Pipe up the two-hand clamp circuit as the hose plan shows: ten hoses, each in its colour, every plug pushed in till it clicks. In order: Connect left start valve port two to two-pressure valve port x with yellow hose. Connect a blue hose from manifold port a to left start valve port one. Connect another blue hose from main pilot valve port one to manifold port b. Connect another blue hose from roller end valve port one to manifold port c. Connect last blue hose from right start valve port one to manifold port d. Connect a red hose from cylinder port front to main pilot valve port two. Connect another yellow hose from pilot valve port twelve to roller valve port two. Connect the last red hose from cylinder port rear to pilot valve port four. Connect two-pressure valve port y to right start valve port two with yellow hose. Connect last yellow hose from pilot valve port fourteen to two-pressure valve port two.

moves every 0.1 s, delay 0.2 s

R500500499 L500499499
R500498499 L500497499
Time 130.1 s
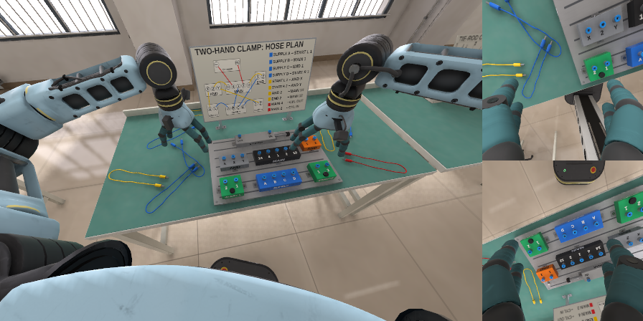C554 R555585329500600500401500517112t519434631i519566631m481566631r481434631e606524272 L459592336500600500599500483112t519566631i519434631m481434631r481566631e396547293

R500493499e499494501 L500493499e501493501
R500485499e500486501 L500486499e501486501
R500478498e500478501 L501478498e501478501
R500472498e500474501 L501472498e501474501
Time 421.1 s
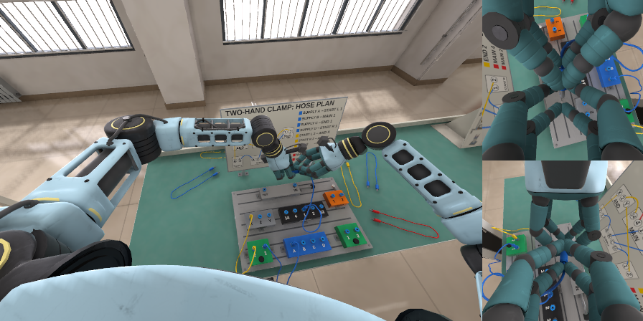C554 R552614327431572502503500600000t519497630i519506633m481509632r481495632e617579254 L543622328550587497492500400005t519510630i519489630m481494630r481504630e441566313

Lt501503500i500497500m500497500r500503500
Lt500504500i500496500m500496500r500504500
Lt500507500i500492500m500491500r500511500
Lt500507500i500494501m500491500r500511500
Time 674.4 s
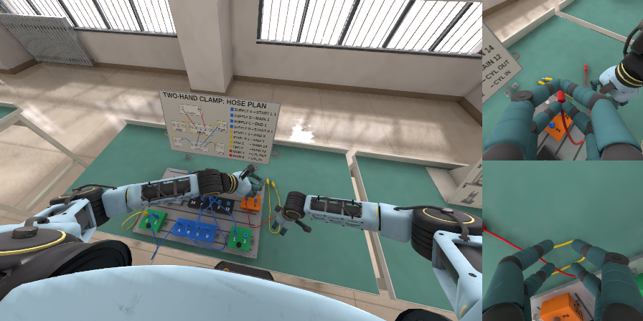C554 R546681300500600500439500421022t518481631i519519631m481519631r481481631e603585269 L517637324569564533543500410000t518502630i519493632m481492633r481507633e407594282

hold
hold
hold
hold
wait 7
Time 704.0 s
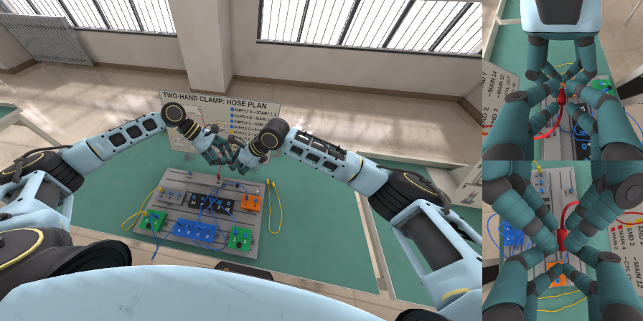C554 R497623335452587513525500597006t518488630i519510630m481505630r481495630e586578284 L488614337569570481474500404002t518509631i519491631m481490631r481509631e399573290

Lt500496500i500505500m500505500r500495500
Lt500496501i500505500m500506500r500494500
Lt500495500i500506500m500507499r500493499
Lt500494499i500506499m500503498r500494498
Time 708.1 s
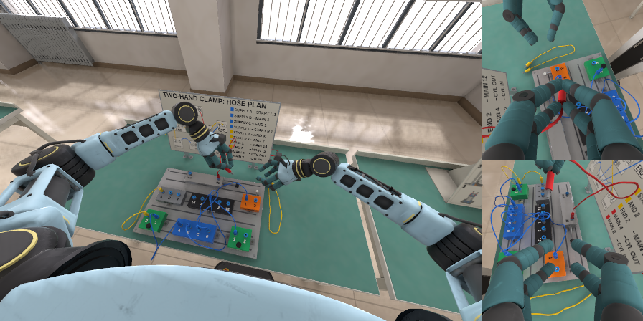C554 R529636328424561522528501596022t519481631i519519631m481519631r481481631e613587252 L486624331537590475443501418000t518504631i519495632m481491633r481507633e406572298

R530523492505502512500 L489534476526535521500i500531480m500533479r500468479
R521517493503502509500 L487537476527536518500t500480488i500532478m500534478r500467478
R511509496502501505500 L486541476527536514500t500479487i500533477m500535477r500466477
R504504497 L485545477527535511500i500534476m500536476r500465476
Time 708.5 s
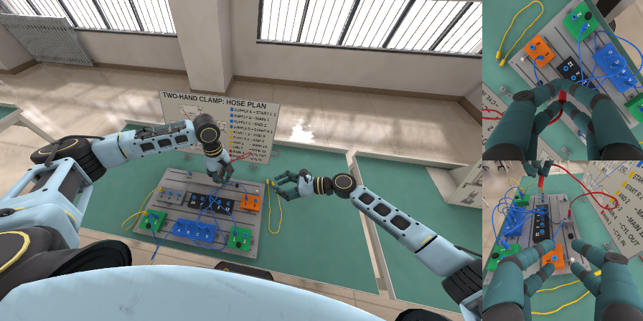C554 R541645325416547527530500595022t519481631i519519631m481519631r481481631e612593243 L482634325506600493416501445000t518504631i519495632m481491633r481507633e408573300

L487548480522528507500t500478486i500534475m500537475r500464475
R499500499 L490549484516521503500t500477486i500535474m500538474r500464474e497514490
L493542489510512501500t501477486i500536473m500538473r500463473
L496533493505507500500t501476484i500537471m500539471r500462471
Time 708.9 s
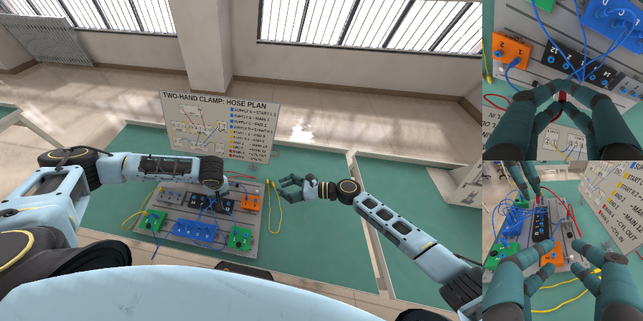C554 R543646325414544528531500595022t519481631i519519631m481519631r481481631e612594242 L478651319496597524402500483000t518504631i519495632m481491633r481506632e407578296

L498520496i500538470m500540470r500461470
L499509498501501500500t500475483i500539469m500541469r500461469
L499502499t500474483i500540468m500542468r500460468
Lt500474483i500540467m500542467r500459467
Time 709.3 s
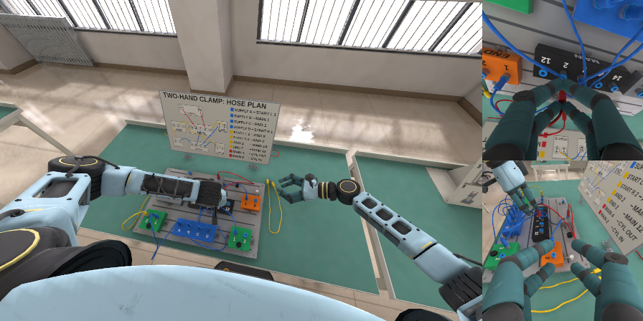C554 R543646325414544528531500595022t519481631i519519631m481519631r481481631e612594242 L477662317497595531400500492000t519504631i519495632m481492633r481506632e408581295

Lt500473481i500541465m500543465r500459465
Li500542464m500544464r500458464
Lt500472480i500542463m500544463r500457463
R499500499 L499499500i500543462m500545462r500457462
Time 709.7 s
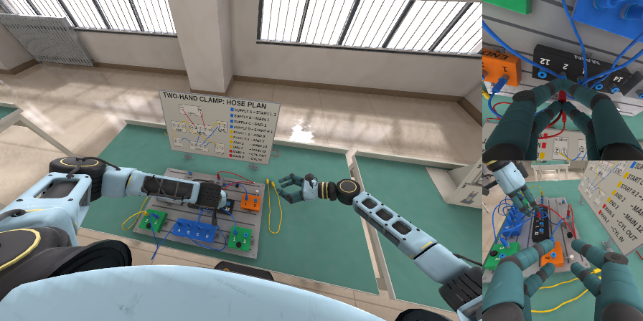C554 R543646325414544528531500595022t519481631i519519631m481519631r481481631e612594242 L477662317497595531400500491000t518503631i519495632m481492633r481506632e408581295

R498500500 Lt500471479i500544460m500545460r500456460
L499499500t500471478i500544459m500546459r500455459
Lt500470478i500545458m500546458r500455458
L499500500t500470477i500545457m500546458
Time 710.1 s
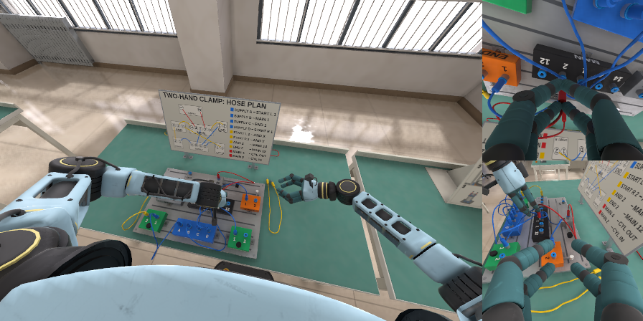C554 R542647325414544528531500595022t519481631i519519631m481519631r481481631e612594242 L476662317497595531400500491000t518503630i519495632m481493632r481504632e407581295

Lt500473481i500542464m500543464r500460465
Lt500476484i500538470m500539470r500463471
Lt500479488i500534476m500535476r500468477
Li500534475r500467476
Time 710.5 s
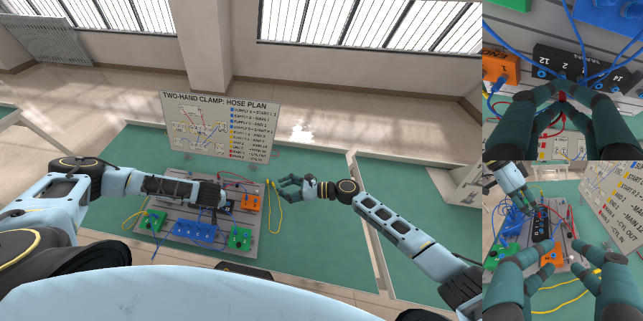C554 R542647325414544528531500595022t519481631i519519631m481519631r481481631e612594242 L476662317497595531400500491000t518503630i519494632m481493632r481505632e407581295

Lt500481489i500532478m500532478r500470479
Lt500484492i500527484m500527484r500475485
Lt500488494i500521488m500521488r500481489
Lt501491496i500516492m500516492r500486493
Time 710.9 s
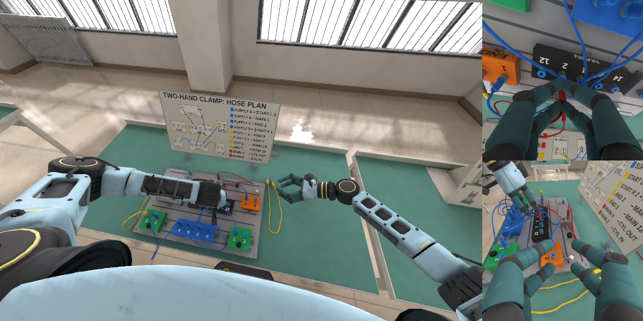C554 R543647325414544528531500595022t519481631i519519631m481519631r481481631e612594242 L476662317497595531400500491000t518504631i519494633m481492633r481504632e407581295

Lt501494497i500512494m500513494r500490495
Lt500493497i500513494m500515493r500489495
Lt500492496i500515493m500517492r500488494
Lt500491496i500516492m500519491r500487494
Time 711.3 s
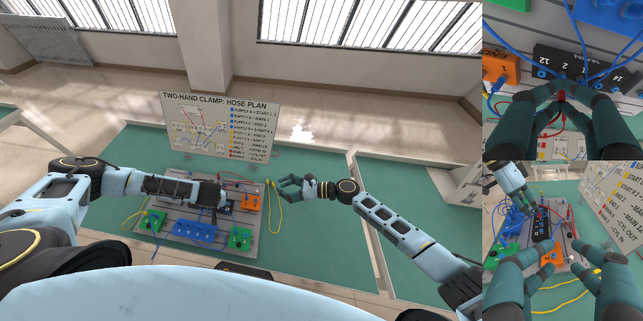C554 R542647325414544528531500595022t519481631i519519631m481519631r481481631e612594242 L476662317497595531400500491000t519505631i519494633m481490633r481504631e407581295

Lt500490495i500517491m500520490r500485492
Lt500489495i500519490m500521490r500484492
Lt500488494i500520489m500522489r500483491
Li500521489m500523488r500482491
Lt500487493i500522487m500524487r500481489
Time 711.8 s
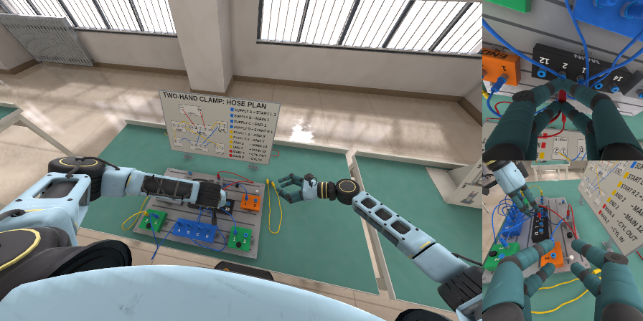C554 R542647325414544528531500595022t519481631i519519631m481519631r481481631e612594242 L476662317497595531400500491000t518505631i519494633m481491633r481504631e407581295

Lt500486493i500523487m500525486r500480489
Lt500485493i500524486m500527486r500479488
L499504499t500488494i500521489m500523488r500483491
L499510498501500500500t500492497i500514493m500516493r500489495
